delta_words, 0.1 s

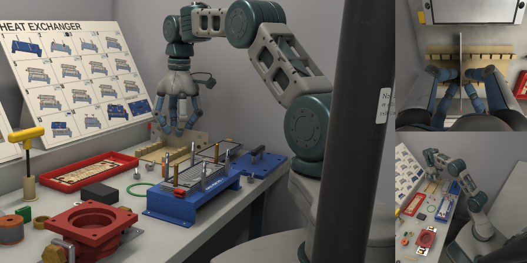R -40 309 1178, 0 100 1, -96 1 -27, 29, tips 0 -24 157, 24 0 157, 0 24 157, -24 0 157. Base. Camera 369, 1 26 97, 100 -5 0

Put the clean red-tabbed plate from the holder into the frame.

R right 0 close 10t500505500i495500500m500495500r505500500 B500500500
